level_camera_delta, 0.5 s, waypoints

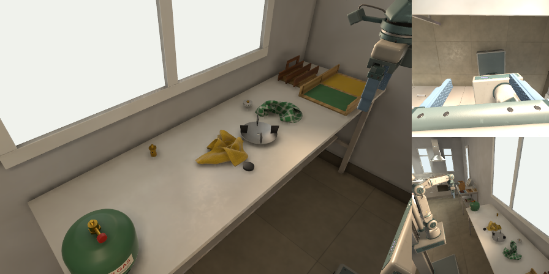R 363 304 532, 0 100 0, 67 0 75, 110. Base. Camera 1650, 0 62 78, 100 1 0

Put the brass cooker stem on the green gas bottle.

R499501501500500500500 B558503574
